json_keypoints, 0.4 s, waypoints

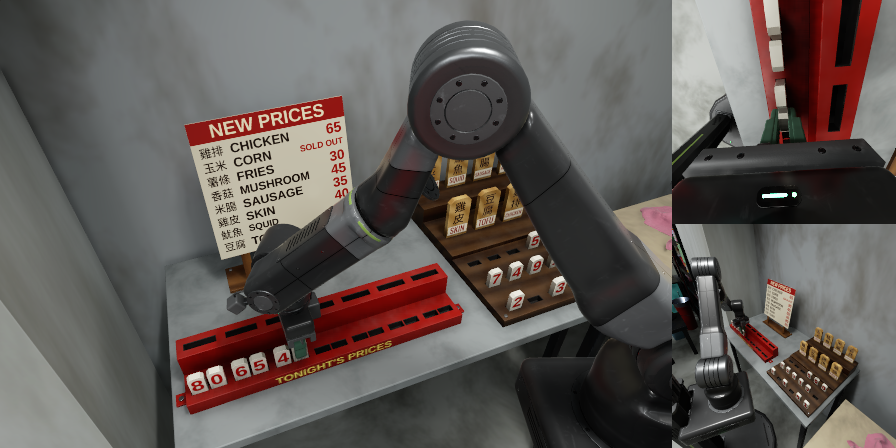R 199 516 26, -1 0 -100, 93 36 -1, 11. Base. Camera -294 399 685, 79 5 -61, 3 -100 -5
{"arm": {"points": [199.2, 516.2, 146.1, 184.0, 510.2, 26.2, 213.1, 521.4, 26.0]}, "base": [0.0, 0.0, 0.000]}

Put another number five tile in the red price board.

{"arm": {"points": [198.4, 515.9, 141.6, 176.1, 507.4, 21.6, 221.1, 524.6, 21.7]}, "base": [-0.2, 0.0, 0.000]}
